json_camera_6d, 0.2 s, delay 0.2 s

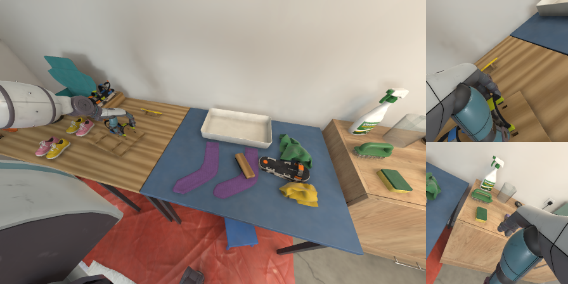R 698 241 226, 0 66 75, 48 -66 58, 119, tips 21 -14 152, 30 130 154, 6 130 155. L -519 -83 847, 0 66 76, -42 69 -59, 66, tips 21 -15 153, 33 -102 155, 9 -101 154. Base. Head 29 49. Camera 659, 0 -66 -75
{"right": {"position": [0.698, 0.241, 0.226], "rotation": [-0.879, -0.357, 0.316, 0.477, -0.661, 0.579], "gripper": 0.119, "thumb": [0.021, -0.014, 0.152], "index": [0.030, 0.130, 0.154], "middle": [0.006, 0.130, 0.155]}, "left": {"position": [-0.519, -0.083, 0.847], "rotation": [0.909, 0.312, -0.276, -0.416, 0.688, -0.595], "gripper": 0.066, "thumb": [0.021, -0.015, 0.153], "index": [0.033, -0.102, 0.155], "middle": [0.009, -0.101, 0.154]}, "base": [0.000, 0.000, 0.000], "head": [0.498, 0.850]}

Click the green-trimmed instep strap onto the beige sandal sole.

{"right": {"position": [0.698, 0.242, 0.226], "rotation": [-0.879, -0.358, 0.315, 0.477, -0.661, 0.579], "gripper": 0.119, "thumb": [0.021, -0.014, 0.152], "index": [0.030, 0.130, 0.154], "middle": [0.006, 0.130, 0.155]}, "left": {"position": [-0.478, -0.119, 0.801], "rotation": [0.909, 0.310, -0.278, -0.417, 0.682, -0.601], "gripper": 0.050, "thumb": [0.023, -0.039, 0.150], "index": [0.032, -0.089, 0.154], "middle": [0.009, -0.089, 0.152]}, "base": [0.000, 0.000, 0.000], "head": [0.501, 0.849]}
